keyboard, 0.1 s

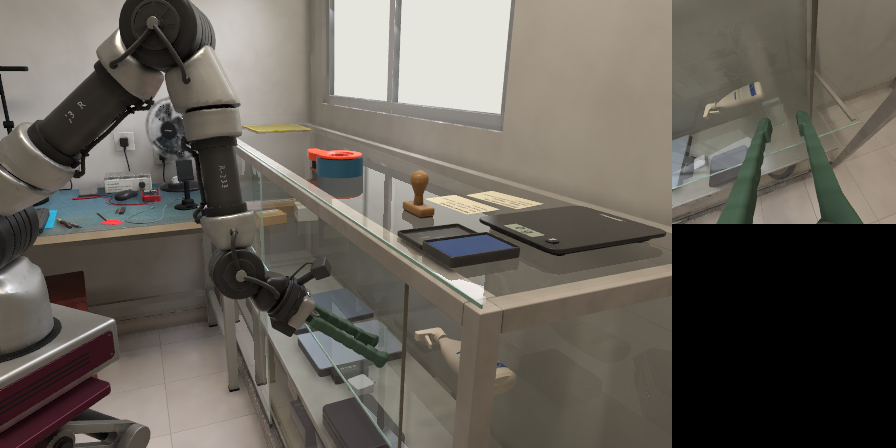R 61 428 721, 79 59 17, 21 0 -98, 38. Camera 902, 0 29 96, 100 0 0

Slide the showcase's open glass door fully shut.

> d8 s21 x3
